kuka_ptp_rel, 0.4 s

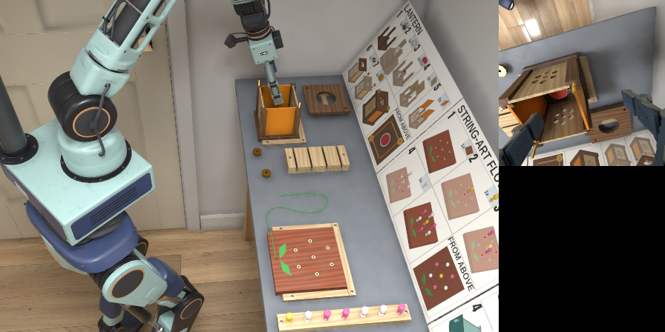R joints 15 37 23 106 -47 35 80, 575 -36 115, 22 -20 -96, 65 76 -1, 124. Torso joints 404. Base. Camera -308 -749 1061, 49 44 -75, 69 -72 3

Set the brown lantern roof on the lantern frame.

PTP_REL {A1 0.15, A2 -0.22, A3 0.16, A4 0.01, A5 0.22, A6 0.18, A7 -0.24}
GRIP(137.6)
